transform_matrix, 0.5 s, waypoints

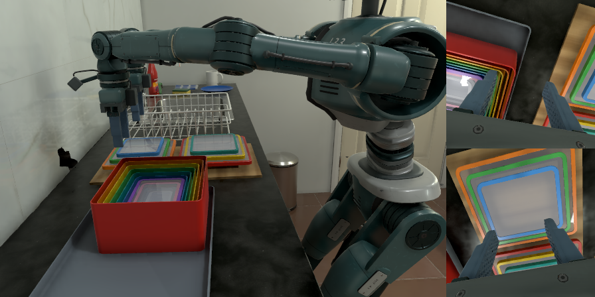R 619 -156 161, 0 0 -100, 2 -100 0, 61. L 616 66 160, 0 0 -100, 2 -100 0, 60. Base. Camera 394 895 415, -2 -94 -33, -100 3 -3
right matrix: 1.000 0.019 -0.001 0.619 0.019 -1.000 -0.001 -0.156 -0.001 0.001 -1.000 0.161; gripper: 0.061
left matrix: 1.000 0.015 0.000 0.616 0.015 -1.000 0.000 0.066 0.000 0.000 -1.000 0.160; gripper: 0.060
base: 0.000 0.000 0.000

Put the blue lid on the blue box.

right matrix: 1.000 0.018 -0.001 0.619 0.018 -1.000 0.001 -0.157 -0.001 -0.001 -1.000 0.161
left matrix: 1.000 0.015 0.000 0.617 0.015 -1.000 0.002 0.066 0.000 -0.002 -1.000 0.160
base: 0.000 -0.068 0.000
